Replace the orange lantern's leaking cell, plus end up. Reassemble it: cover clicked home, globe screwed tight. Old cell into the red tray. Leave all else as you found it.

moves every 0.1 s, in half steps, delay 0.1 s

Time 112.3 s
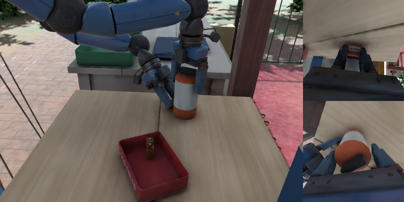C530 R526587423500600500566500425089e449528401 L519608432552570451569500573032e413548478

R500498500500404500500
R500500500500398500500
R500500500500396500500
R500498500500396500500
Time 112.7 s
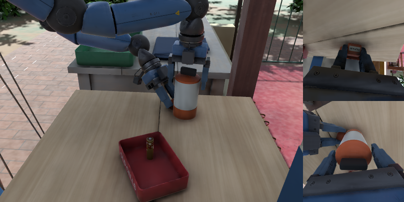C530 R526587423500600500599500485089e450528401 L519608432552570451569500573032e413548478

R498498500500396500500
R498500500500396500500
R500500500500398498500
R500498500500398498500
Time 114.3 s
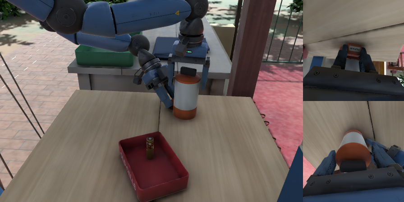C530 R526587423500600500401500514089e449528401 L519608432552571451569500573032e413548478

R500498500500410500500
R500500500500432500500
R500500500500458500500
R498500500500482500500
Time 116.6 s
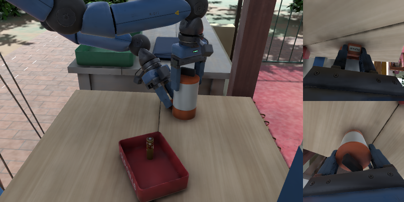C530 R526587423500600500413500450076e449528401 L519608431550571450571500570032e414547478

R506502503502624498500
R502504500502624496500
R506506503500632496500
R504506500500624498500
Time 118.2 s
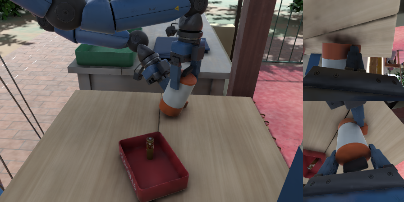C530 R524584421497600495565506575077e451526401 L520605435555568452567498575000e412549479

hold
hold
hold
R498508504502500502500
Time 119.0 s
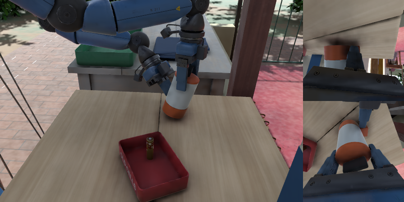C530 R526584420499600495549505587077e450527401 L520606434554569452568498574000e412549479

R498498504500498500500 L467458531
R498488504500496500500 L457446540
R502486504504480498500 L462452536
R501490506509458495500 L471462527
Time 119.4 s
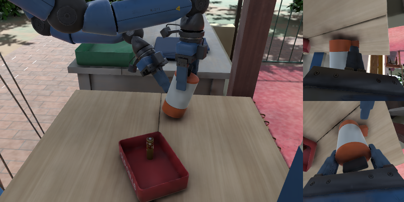C530 R526584421498600495548505588076e450527401 L514597440554569452568498574000e403553482

R499496506511444493500 L483478512
R501498506511436491500 L494492503
R503500506509434489500
R503500506507432487500
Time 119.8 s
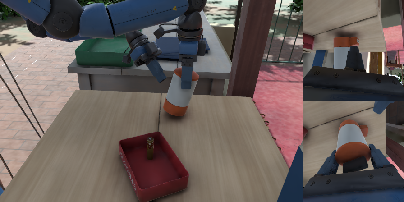C530 R526583422504600503511496599076e447531399 L509592444554569452568499573000e399555484

R501500508507432487500
R501498510506434485500
R499498510504434482500
R499498508504434480500
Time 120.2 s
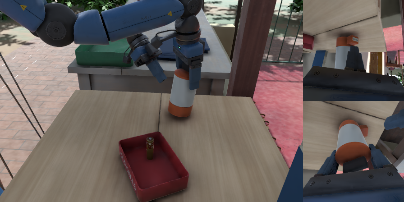C530 R527583424510599512460493591076e444535397 L510592444554569452568499573000e399555484

R499500506504442482500
R502500504502454486500
R502500502501474492500
R500498502
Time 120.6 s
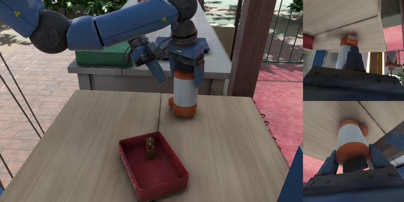C530 R527583426516597521425499566076e440538395 L509592444554569452568499573000e399555484

hold
hold
hold
hold
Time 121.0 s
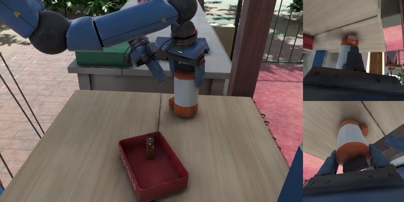C530 R527583426516596522422499563076e440538395 L509592444554569452568499573000e399555484

hold
R498498500500498500500 L498498500
hold
hold
R502502496502500504500 L503506494500500500540
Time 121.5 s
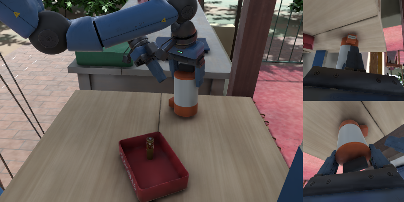C530 R527583426516596522422499562076e440538395 L509592444554569452568499573000e399555484

R505506494505500509500 L507514489500502500540
R504508496505498507500 L507518487502502502540
R502510498502498504500 L507518487502504502540
R500506498 L509516487500504502540
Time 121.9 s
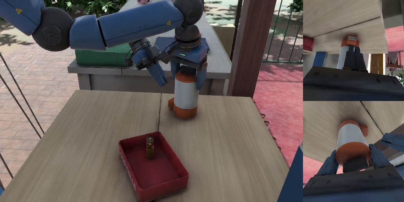C530 R528585425511596524421494561076e443536394 L511595441552570452569499573010e401554483

L507516487500504502540
L507516487500504502530
L507516487500504500500
L509518487
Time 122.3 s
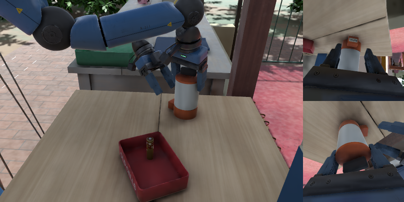C530 R528586425511596524421493561076e443536394 L513599438550571450571500570062e405553482

L511518487500502500500
L516522484
L518526482
L518524482
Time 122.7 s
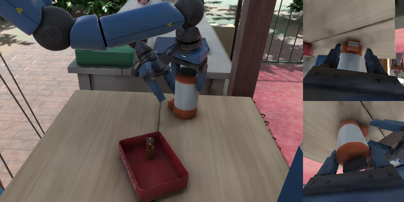C530 R528586425511596524421493562076e443536394 L516604435549571449572500569062e409550480

L516522484
L509512491
hold
L498500500
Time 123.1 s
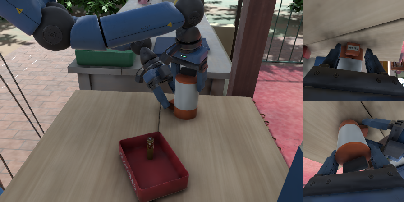C530 R528586425511596524421493562076e443536394 L519608432549571449572500569062e414547478

hold
hold
hold
L498500500500500502460
R500500500 L496500500500500502460
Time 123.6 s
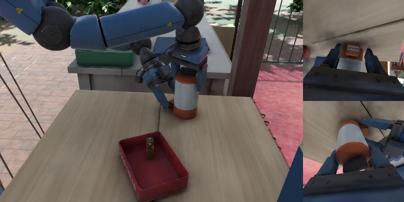C530 R528586425511596524421493562076e443536394 L519608432549571449572500569062e414547478

L498500500500500500460
hold
L498498500500500500460
R498498500500502500500 L498498500500500500460
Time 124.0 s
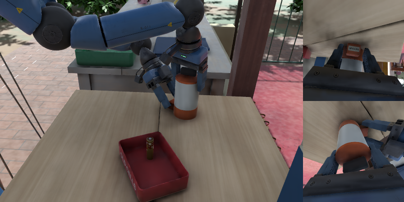C530 R528586425511596524421493561076e444536394 L519608432549571449572500569043e414547478

R498498500500506500500 L500498500500500500467
R500498500500512500500
R500498500500516500500
R500498500500520500500
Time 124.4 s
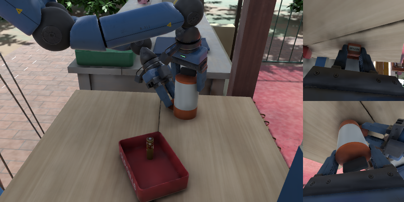C530 R528586425511596524423493563076e443536394 L519608432548571448573501568032e414547478

hold
hold
R500502500498502502518 L502500500502492496531
R500498500498496502500 L500498502
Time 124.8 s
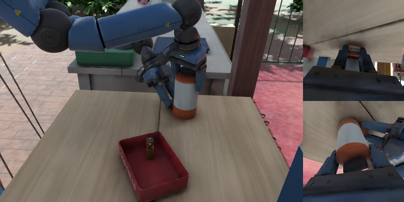C530 R528586425513596525425493566076e442537394 L518608432546571447574502567032e415547479

R500484500498496502500 L491484511
R500464500 L481468522
R498442500 L468454535
R492432499 L459444540
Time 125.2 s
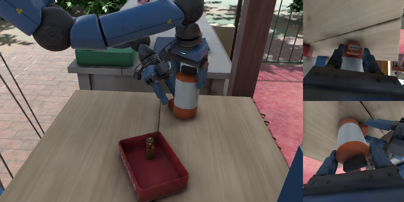C530 R528582425512596524423493564088e443536395 L517605434548571449572501569056e411549480

R486422496 L464450534
R483418494 L475464523
R487434495 L489482513
R492458495
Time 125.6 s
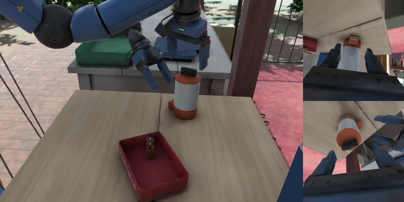C530 R525566425512596524424494564094e444535395 L509594442549571449572500570063e401554483

R496480498
hold
hold
hold
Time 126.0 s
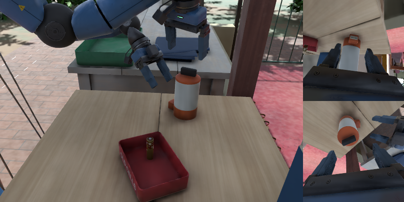C530 R524560424512596524424494564094e445534395 L509594442549571449572500569063e401554484

R498498500
hold
hold
hold
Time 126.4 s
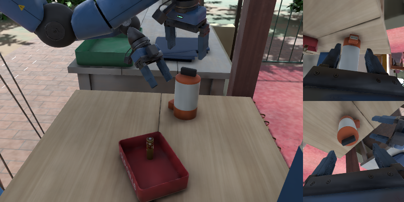C530 R524560424512596524424493564094e445534395 L509594442549571449572500569063e401554484

hold
hold
hold
hold
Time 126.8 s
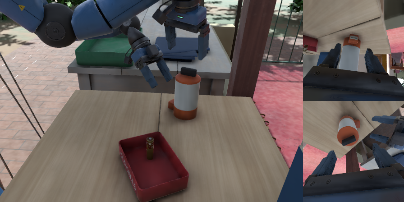C530 R524560424512596524424493564094e445534395 L509594442549571449572500569063e401554484

hold
hold
hold
hold
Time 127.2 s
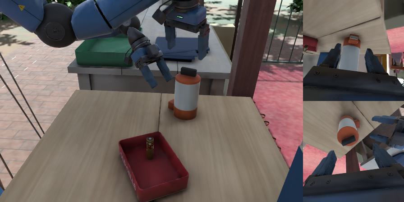C530 R524560424512596524424493564094e445534395 L509594442549571449572500569063e401554484

done
